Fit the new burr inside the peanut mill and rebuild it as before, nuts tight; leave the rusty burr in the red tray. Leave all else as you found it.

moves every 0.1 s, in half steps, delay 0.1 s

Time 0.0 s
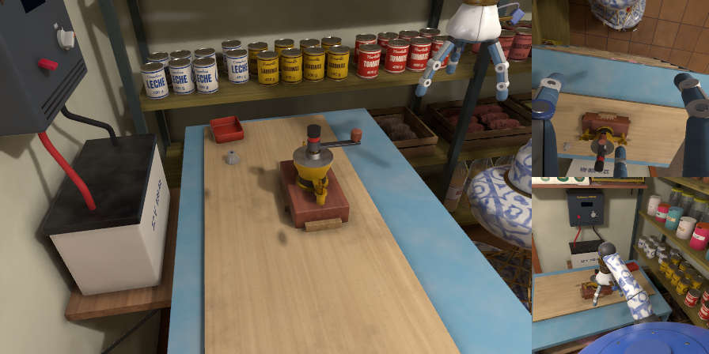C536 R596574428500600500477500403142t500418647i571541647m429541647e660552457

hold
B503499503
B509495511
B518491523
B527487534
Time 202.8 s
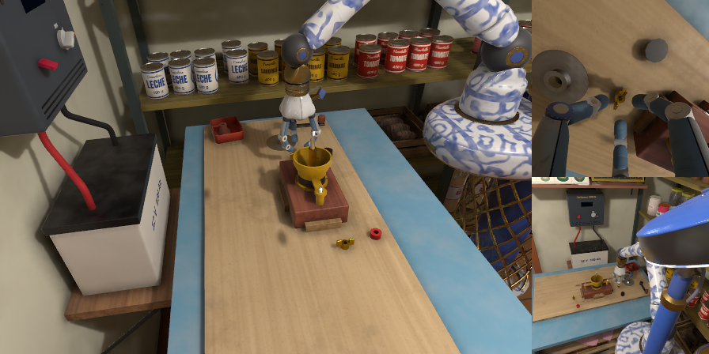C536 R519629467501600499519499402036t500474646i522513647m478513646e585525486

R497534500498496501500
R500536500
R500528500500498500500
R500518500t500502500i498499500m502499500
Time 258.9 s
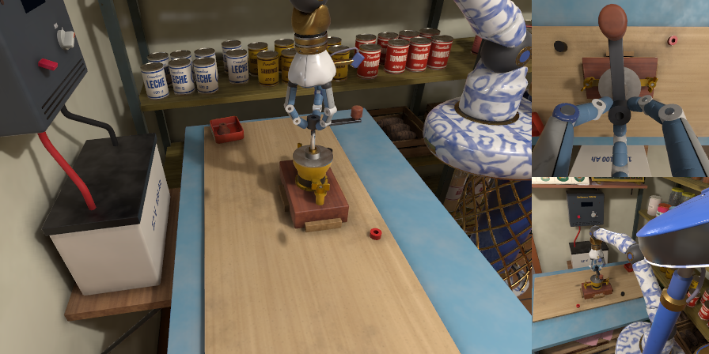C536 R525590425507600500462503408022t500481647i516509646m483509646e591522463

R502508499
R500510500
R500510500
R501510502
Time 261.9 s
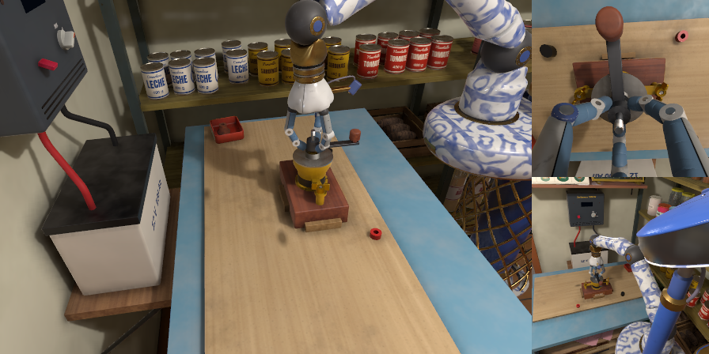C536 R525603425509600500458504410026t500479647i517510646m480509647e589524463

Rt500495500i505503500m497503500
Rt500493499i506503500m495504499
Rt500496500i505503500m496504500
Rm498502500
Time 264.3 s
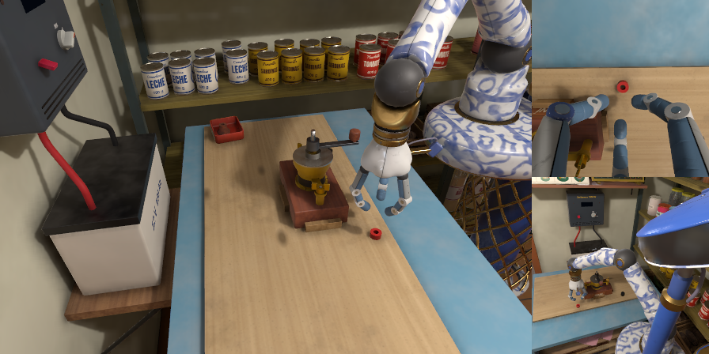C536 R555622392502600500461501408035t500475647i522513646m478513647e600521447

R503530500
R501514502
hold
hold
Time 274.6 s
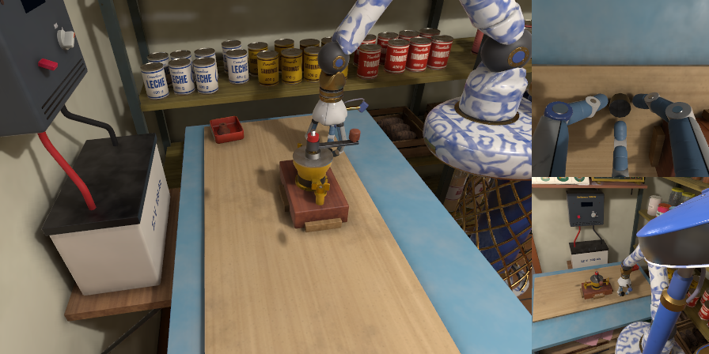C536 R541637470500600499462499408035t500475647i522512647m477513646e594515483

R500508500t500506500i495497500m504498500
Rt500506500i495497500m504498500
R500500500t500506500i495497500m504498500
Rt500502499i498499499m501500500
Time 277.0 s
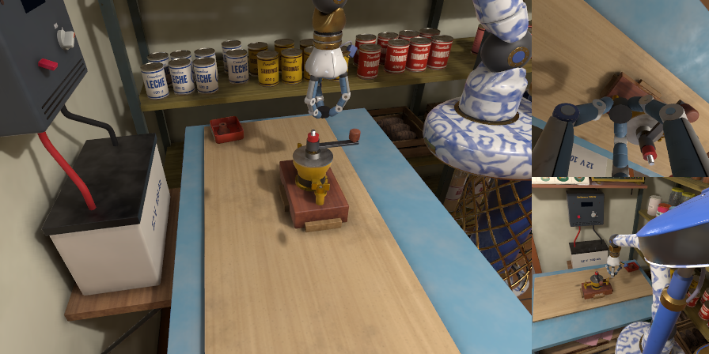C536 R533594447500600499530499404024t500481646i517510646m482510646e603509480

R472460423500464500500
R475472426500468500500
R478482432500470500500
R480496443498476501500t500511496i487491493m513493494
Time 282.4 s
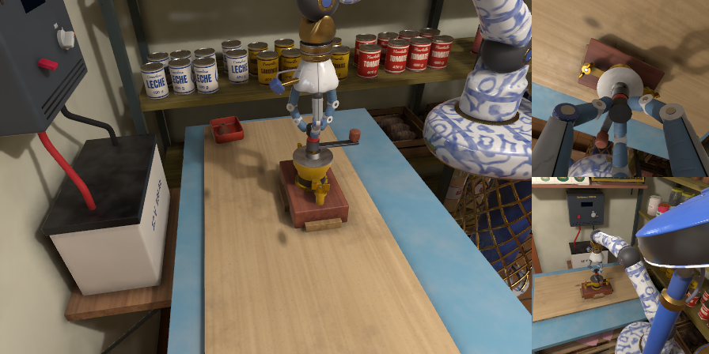C536 R525594425501600499507501600024t500481646i517509646m482510645e600518452

R501498502501608502500t500499500i501500500m499500500
R500498503501572502500t500499500i501501500m499501500
R500498500500522500500t500499500i502501500m499501500
R500500500500464500500t500498500i502502500m498501500
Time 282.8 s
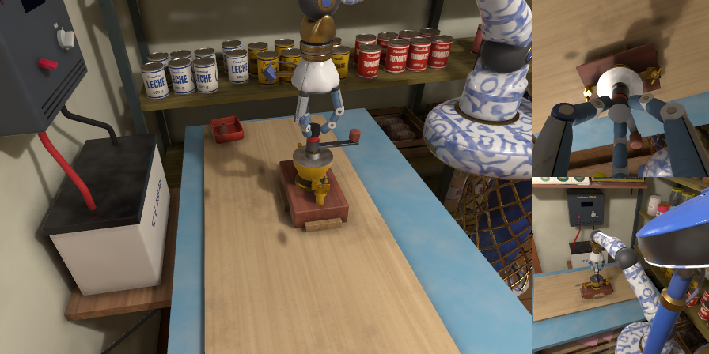C536 R525594425500600499563501577028t500478647i519510647m481511646e602519449

R500500500502416499500t500497499i503502499m497502499
R501500502500392500500
R500500500500388500500t500497500i502502500m499501500
R500498500500390500500i502502501m499500501
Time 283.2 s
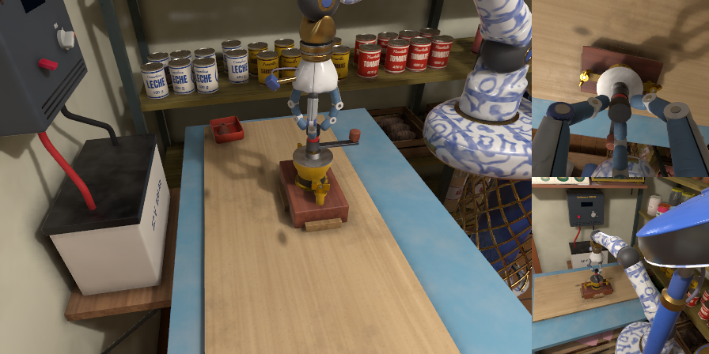C536 R525594426500600499509501600034t500475646i521511646m478513645e601519451

R498500501500388500500
R498500501500388500500m499500501
R500500500499388498500
R500500500499390498500
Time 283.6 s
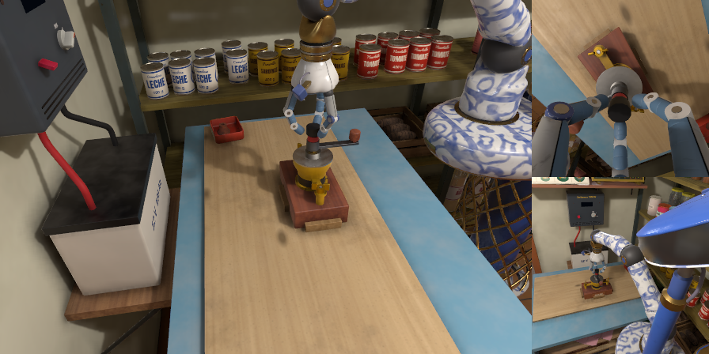C536 R525594425500600499433501575036t500474647i523513647m477513646e599518455

R500500500500388500500
R501500502500390500500
R501500502500390500500
R500500500500390500500
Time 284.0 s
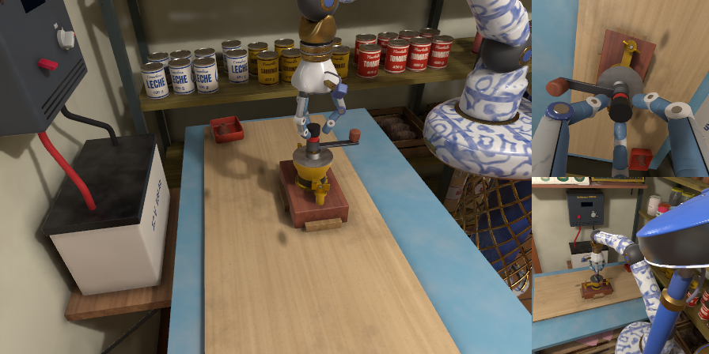C536 R525594426500600499400500493037t500474647i523513647m477513647e597518460

R500498500500388500500
R500500500500388500500
R500500500500388500500
R500500500500388500500
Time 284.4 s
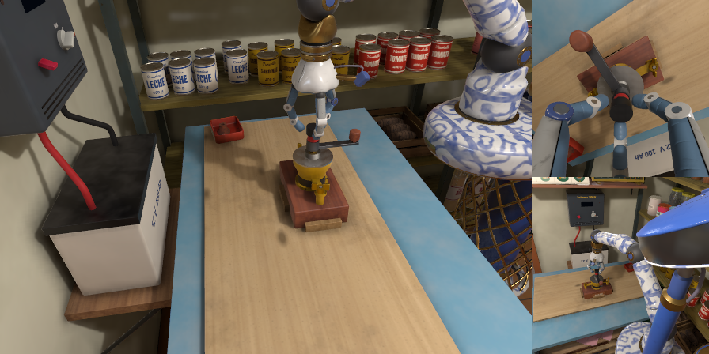C536 R525594425500600499430499429037t500474647i523513647m477513647e596518463

R500500500500390500500
R500500500500390500500
R500500500500390500500
R500500500500388500500
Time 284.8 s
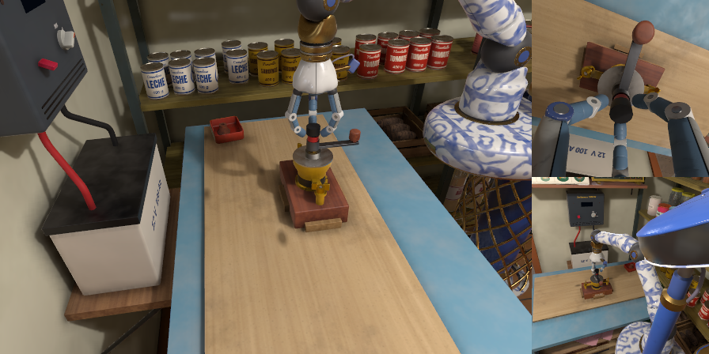C536 R525594425500600499514499401037t500474647i523513647m477513647e593519468

R500500500500388500500
R500500500500388500500
R500500500500388500500
R500500500500388500500
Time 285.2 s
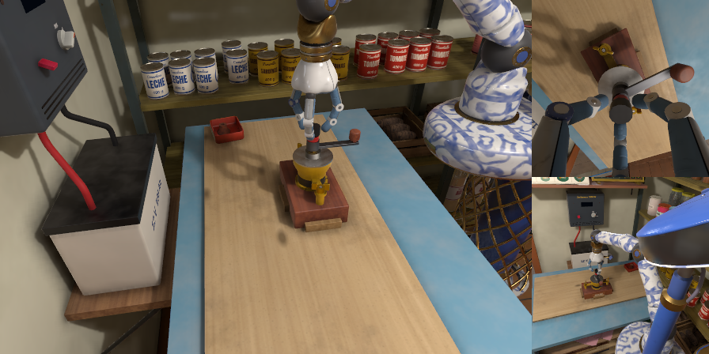C536 R525594425500600499575499434037t500474647i523513647m477513647e591520470

R500500500500388500500t500503500i498499500m502499500
R500498500498390501500t500505500i495498500m505498500
R501500502498394501500t500505500
R501500502500430500500t500505500i495497500m505498500
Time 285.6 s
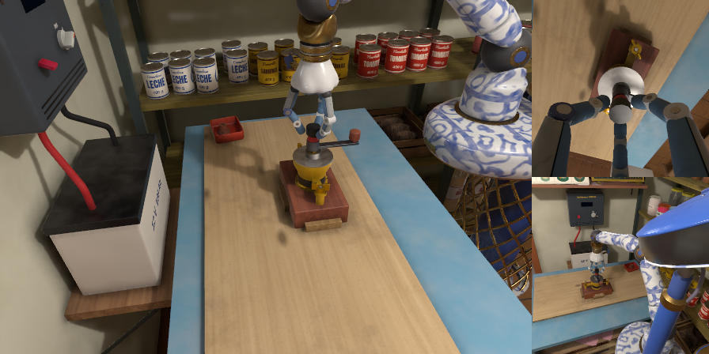C536 R525594425500600499600500509031t500477647i520512647m479512647e589521474

R500500500500470500500t500505500i495497500m501500500
Rt500501500i495497500m499500500
Rt500503499i496497498m505497498
R502500499500506500500t500507496i491494495m512493495
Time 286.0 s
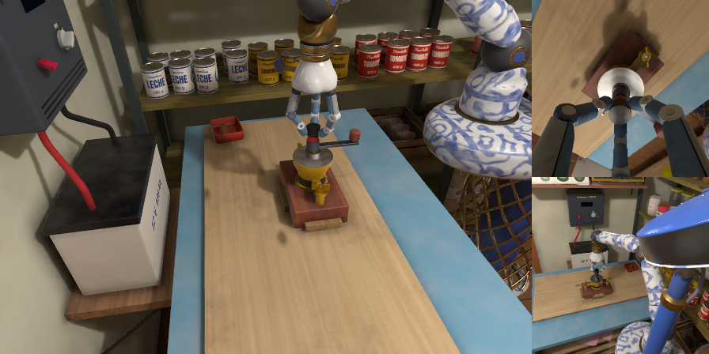C536 R525594426500600499595500531026t500480647i517511648m480511647e588522476

R502500499500542500500t500510495i489493493m514492493
R500500500500584500500m512493494
R500498500500606500500t500510495i487493493m511492494
R500498500500610500500t500511495i486493492m513491493
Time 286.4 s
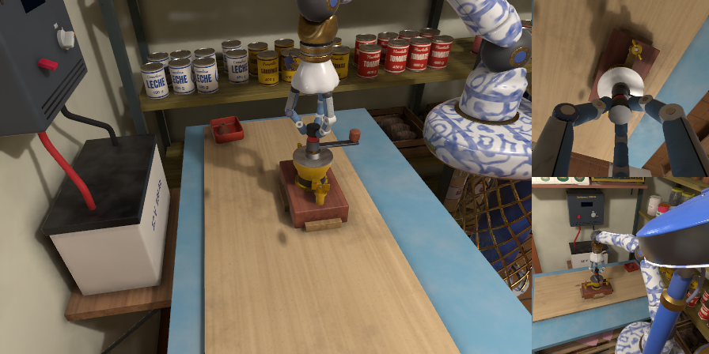C536 R525594425500600499600500492024t500481646i517509646m483511646e589521474

R500498500499612498500t500512494i484492491m514489492
R498498501502612499500t500513495i483491491m515489492
R498498501502610499500
R500498500500612500500
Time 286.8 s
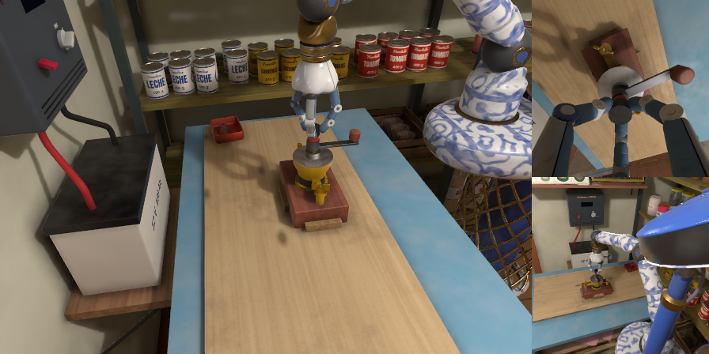C536 R525594425501600499555499416023t500481646i517510646m483511646e592519469

R498498501500614500500
R498498501500612500500
R498498501500612500500t500512494m514488492
R498498501500612500500
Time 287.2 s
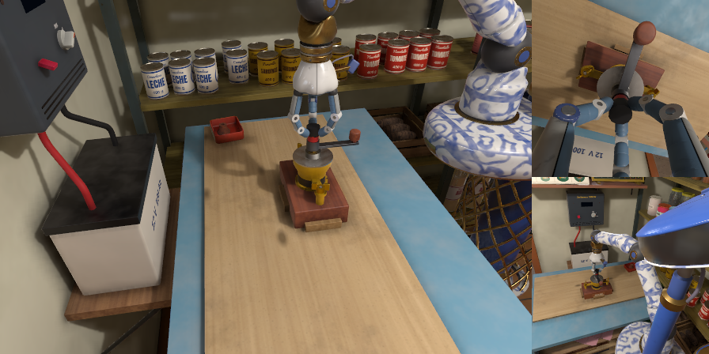C536 R525594425500600499475499403023t500481647i517510646m484511646e594518466

R498498501502610499500
R500498503502612499500
R500498503500612500500
R500496503500610500500
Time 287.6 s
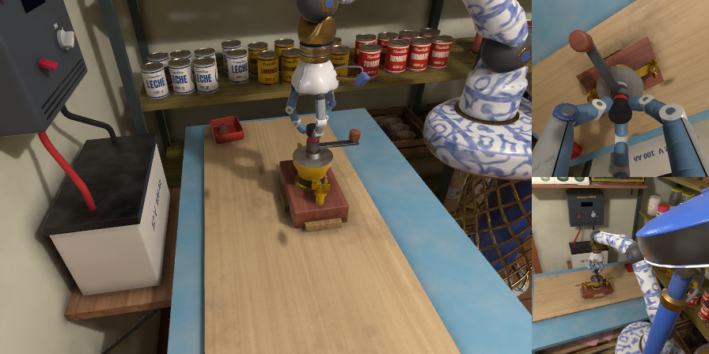C536 R525594425501600499412500452023t500481646i517509646m484511646e596518462

R500496503500612500500i483492491m513488492
R500498503500612500500
R500496503501612502500
R501496502500612500500
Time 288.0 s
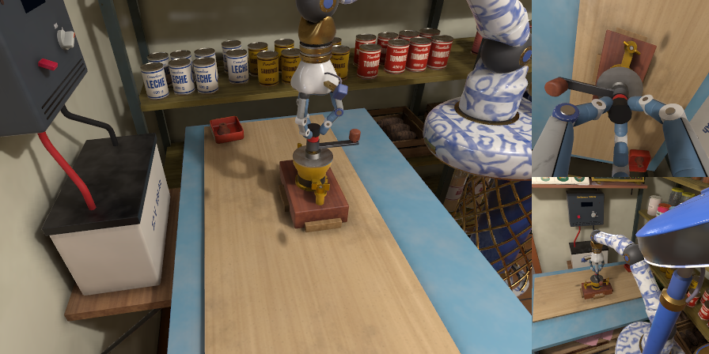C536 R525594425500600499405501531023t500480646i517509646m483511646e598518458

R501496502500612500500
R503496503500612500500
R501496502502610499500
R501496502500610500500
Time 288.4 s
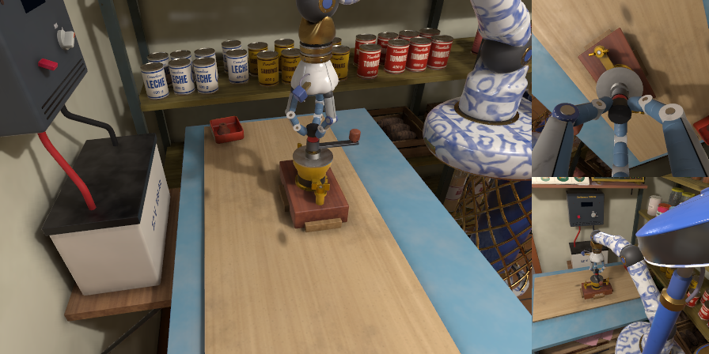C536 R525594425501600499458501591023t500480646i516509646m483510646e599518454

R501496502500612500500
R501496502501612502500t500511495i487494493m511490494
R501496502501610502500t500504498i495498498m504496498
R501496502500606500500t500499500i501500500m500501500
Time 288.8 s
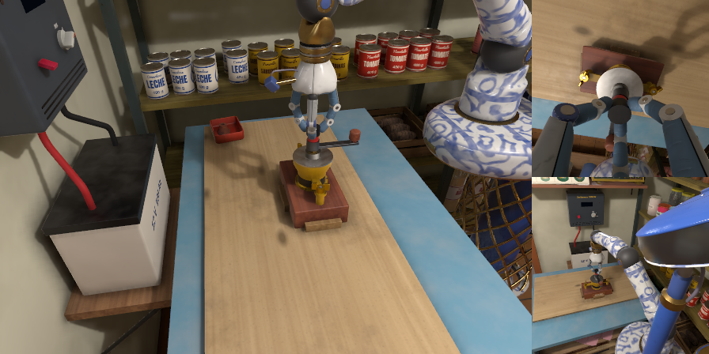C536 R525594425500600499527501596023t500480647i516510646m483510646e600519451

R501496502500570500500t500499500i501501500m499501500
R500498500500524500500t500499500i502501500m499501500
R502498499500464500500t500498500i502501500m498500500
R500500500500416500500t500496500i505503500m496501500
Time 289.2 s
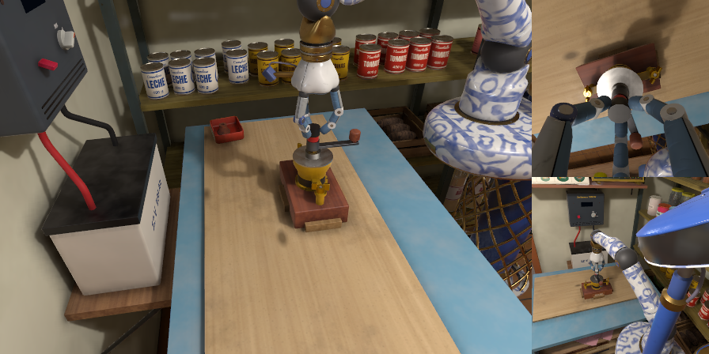C536 R525594425500600499555501584029t500477647i519511647m481512647e601519449

R501500502500394500500t500496500
R500500500500390500500
R500500500500390500500
R500500500500388500500
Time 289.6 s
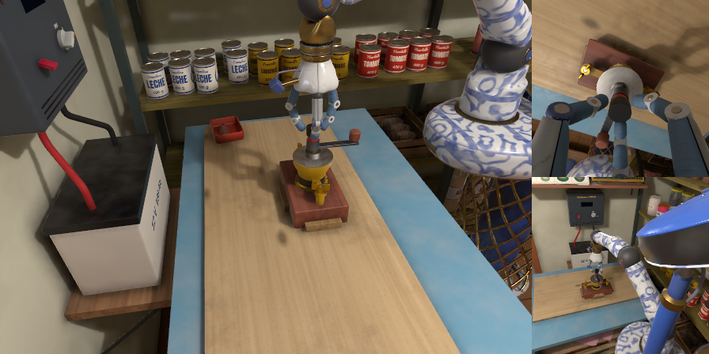C536 R525594425500600499479501598037t500474647i523513647m477513647e600518453

R500500500500388500500
R500500500500388500500
R500500500500390500500
R501500502500390500500
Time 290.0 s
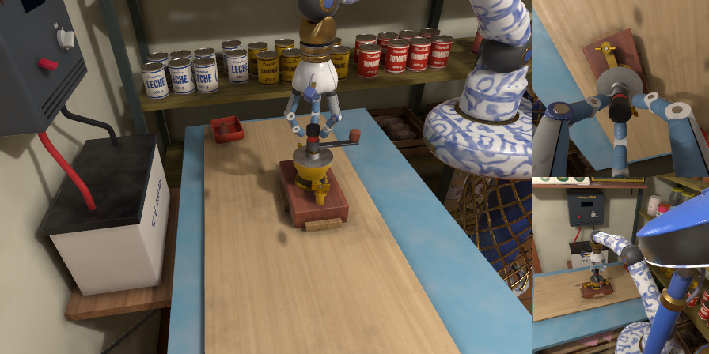C536 R525594425500600499420501560037t500474647i523513647m477513647e599518456

R501500502500388500500
R500498500500390500500
R498498501500390500500
R498500501500390500500
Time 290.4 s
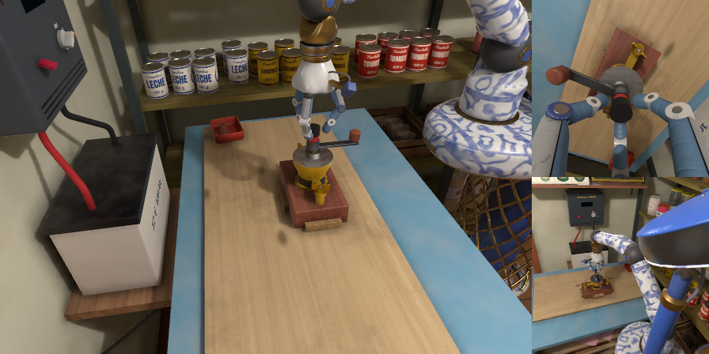C536 R525594425500600499402500482037t500474647i523513647m477513647e597517460

R500500500502388499500
R500500500502388499500
R500500500499388498500
R500500500499388498500
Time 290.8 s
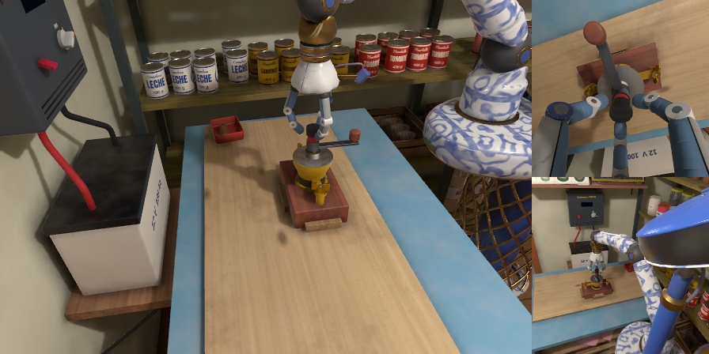C536 R525594425501600499454499411037t500474647i523513647m477513647e594518465

R500500500500388500500
R502500499500388500500
R500500500498390501500
R498500501498390501500
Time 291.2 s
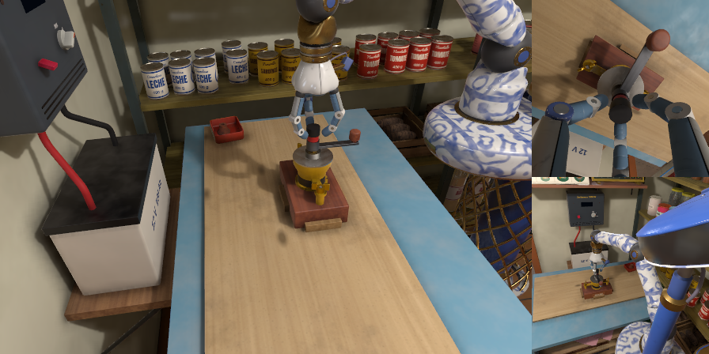C536 R525594425501600499525499403037t500474647i523513647m477513647e593519467

R500500500500390500500
R502500499500388500500
R501500502500388500500
R501500502500388500500t500503500i498499500m503498500
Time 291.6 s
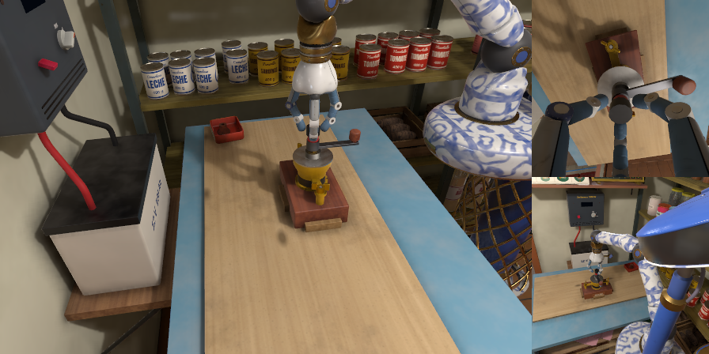C536 R525594425501600499592499461037t500474647i523513647m477513647e590520472

R500500500498390501500t500506500i496497500m505497500
R500500500498396501500i496497500
R500500500500430500500t500506500i496497500m505497500
R500498500t500506500i495498500m501500500
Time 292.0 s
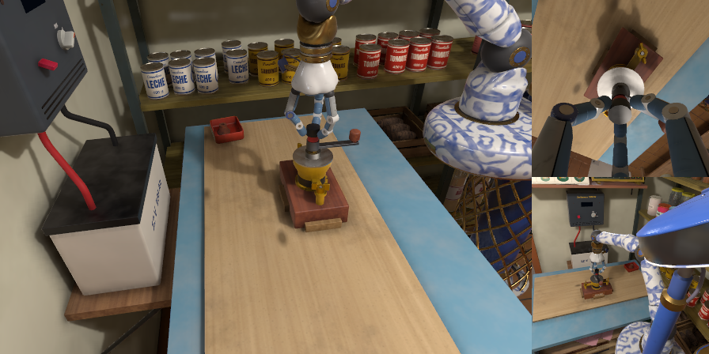C536 R525594425501600499596500529027t500479647i519511647m481511647e588522475

Rt500501499i495498500m500500499
Rt500505497i494496497m508496496
R500500500500506500500t500509495i490493494m514492493
R500500500500540500500t500511495i489493493m515492493
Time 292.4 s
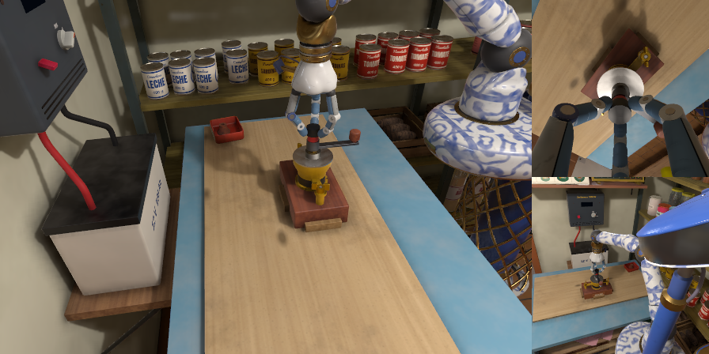C536 R525594426501600499595500531025t500480647i517510647m482511647e588522475

R500498500500582500500t500510496m513492494
R500498500500606500500t500510496i488494494m512491494
R500498500500612500500t500512495i486493493m514490493
R500498500500612500500t500513495i484492492m515489492
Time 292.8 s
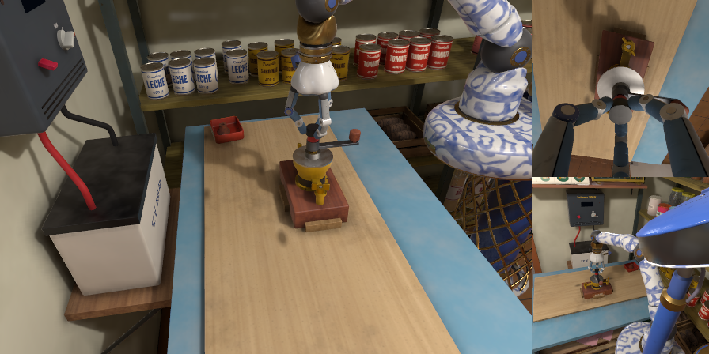C536 R525594425501600499596499472024t500481646i518510646m483511646e590521473

R500498500502612499500t500513494i483492491m515488491
R500498500502612499500
R500498500500612500500
R500498503500612500500
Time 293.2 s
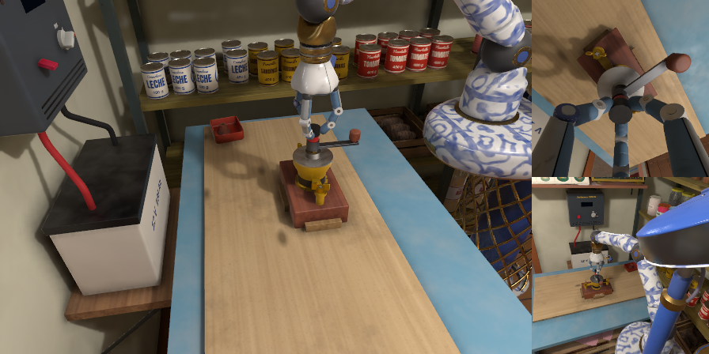C536 R525594425501600499536499407023t500481646i517510646m484511646e592519468

R498498501500612500500
R500498500502612499500
R501498502502612499500
R498498501500612500500
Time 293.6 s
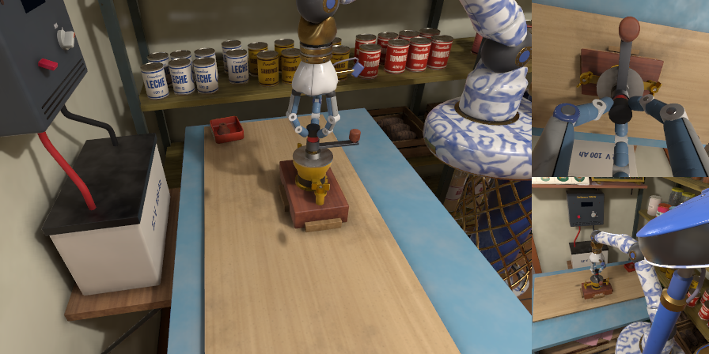C536 R525595425501600499456499410023t500481646i517510646m484511646e594518464

R500498503500612500500m514487491
R500498503500612500500
R500498503502610499500
R500496503500612500500
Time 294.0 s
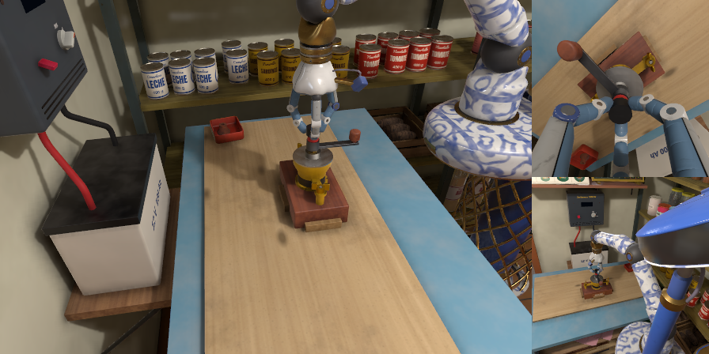C536 R525595425501600499408500461023t500481646i517510646m484511646e596518462

R500496503500612500500
R501496502500610500500
R501496502500612500500
R501496502500610500500
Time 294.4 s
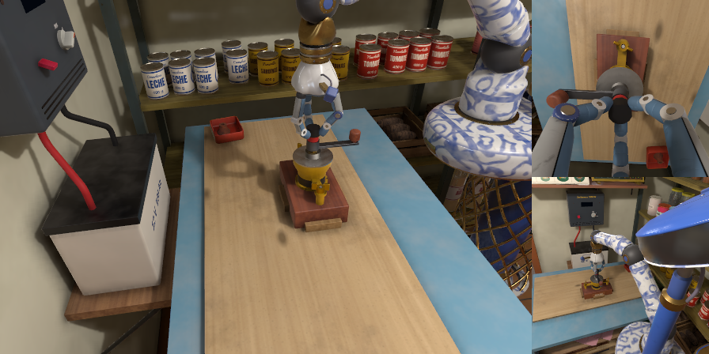C536 R525595425501600499413501550023t500481646i517510646m484510646e598518457

R501496502502610499500m513487492
R501496502502610499500
R501496502501612502500
R501496502501612502500
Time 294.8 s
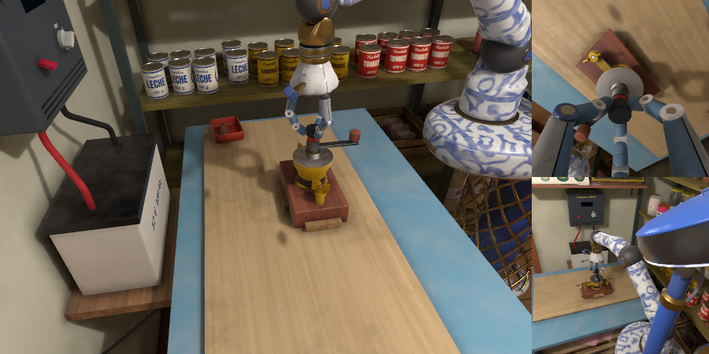C536 R525595425501600499476501597023t500480647i517510646m483510646e600519453

R501496502500612500500t500511495i487493493m511490494
R501496502500610500500t500504498i495497498m504496498
R501496502501606502500t500499500i501500500m500501500
R501496502501572502500t500499500i501501500m499501500
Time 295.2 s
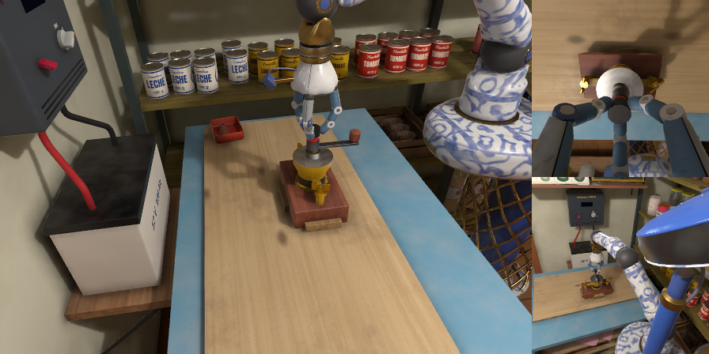C536 R525595425501600499554500584025t500479647i518509646m482510647e601519449

R500498500500524500500t500499500i502501500m499501500
R500500500500464500500t500498500i502502500m498500500
R500500500500416500500t500496500i504503500m496501500
R501500502500394500500m496502499
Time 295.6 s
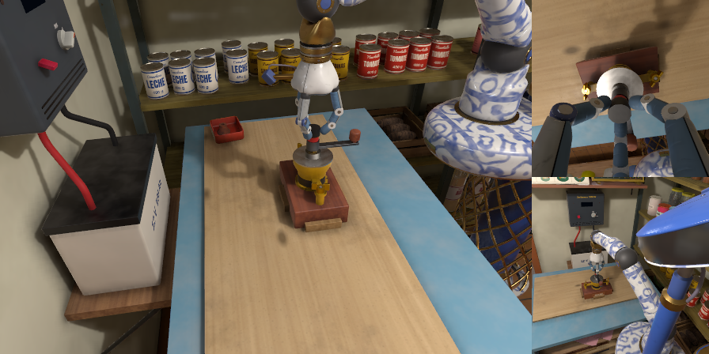C536 R525595425500600499539501592031t500476647i520511646m480512647e601519450

R500500500500388500500
R500500500500388500500m498501500
R500498500500390500500
R500498500499388498500
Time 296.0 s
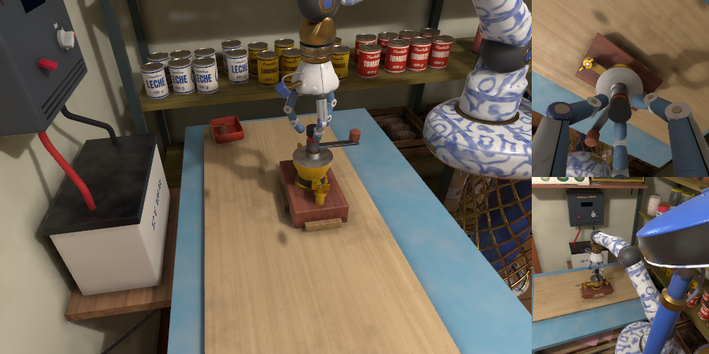C536 R525594425500600499459501591037t500474647i522513646m477513647e600518454

R500500500499388498500
R500502500500388500500
R501500502500390500500
R501498502500388500500
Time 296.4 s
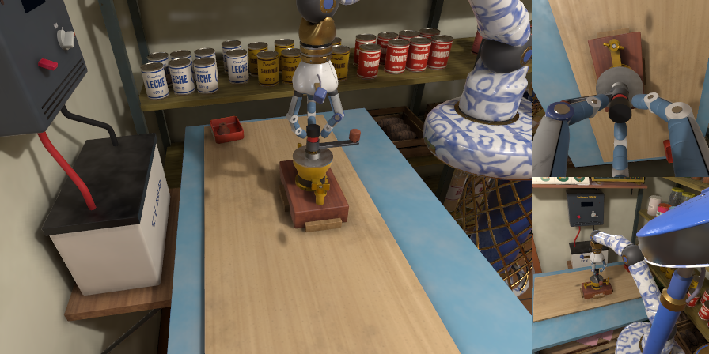C536 R525595425500600499406501533037t500474647i522513646m477513647e598518458

R498500501500388500500
R500500500500390500500
R500500500500390500500
R500500500500388500500
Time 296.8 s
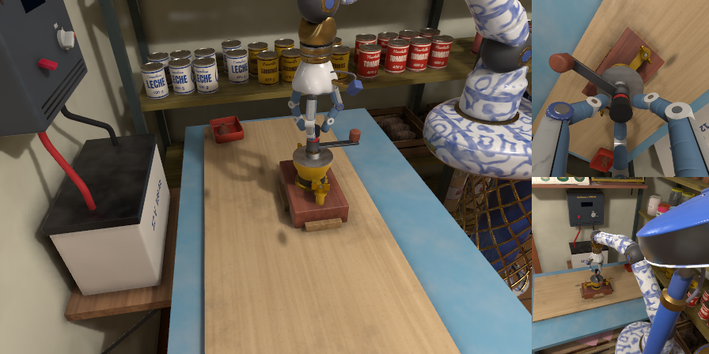C536 R525594425500600499412500453037t500474647i522513646m477513647e596518462

R500500500500390500500
R500500500500390500500
R500500500500390500500
R500500500500390500500
